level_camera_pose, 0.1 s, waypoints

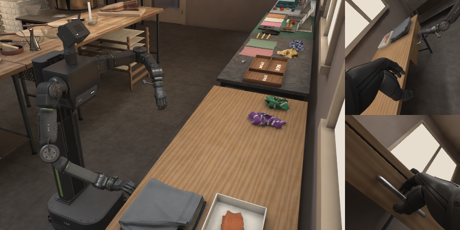R -170 1104 1141, 78 53 -34, 49 -85 -21, 33, tips 13 16 104, 18 61 105, 4 62 105, -11 62 102, -24 62 92. L -71 864 1619, 0 100 0, -30 0 95, 44, tips 13 -11 105, 18 -68 106, 3 -68 106, -11 -68 102, -23 -70 92. Base. Camera 1836, 1 49 87, 100 -1 0
R458776535578553466549415479033t500500500i500500500m500500500r500500500l500500500 L482716655500600500470500595044t500500500i500500500m500500500r500500500l500500500 B500500500

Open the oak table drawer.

R458776535578553467549415479025t500504500i500495500m500495500r500495500l500495500 L482716655500600500470500595045t500501500m501501499 B499500500
